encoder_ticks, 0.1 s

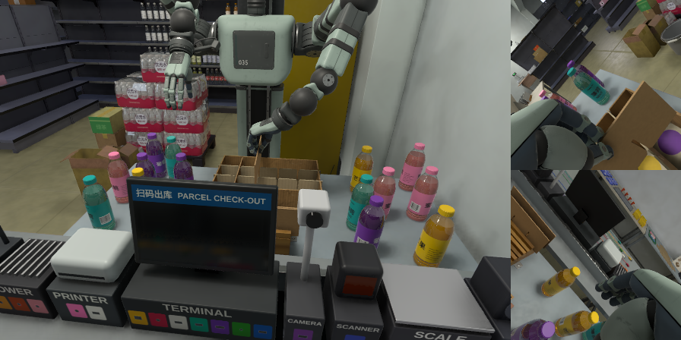R joints 153 22 38 126 43 2 2, 472 -143 254, 0 0 -100, 100 0 0, 81, tips 13 -10 103, 18 89 104, 3 90 105, -11 90 102. L joints 120 17 19 101 -21 -31 -89, 430 54 99, -10 -12 -99, 13 98 -13, 0, tips 13 -37 104, 17 -47 105, 2 -45 105, -10 -45 101. Torso joints 623. Base. Camera 1199 130 468, -86 -10 -49, -12 99 0
3788,2299,2480,3485,2539,2070,2070,81,13,-10,103,18,89,104,3,90,105,-11,90,102,3410,2242,2267,3200,1810,1692,1038,0,13,-37,104,17,-47,105,2,-45,105,-10,-45,101,623,0,0,2048

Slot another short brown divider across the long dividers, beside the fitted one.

3789,2299,2480,3485,2539,2071,2070,81,13,-10,103,18,89,104,3,90,105,-11,90,102,3403,2237,2265,3196,1810,1701,1031,0,18,-74,77,16,-20,90,4,-34,99,-9,-43,100,623,0,0,2048
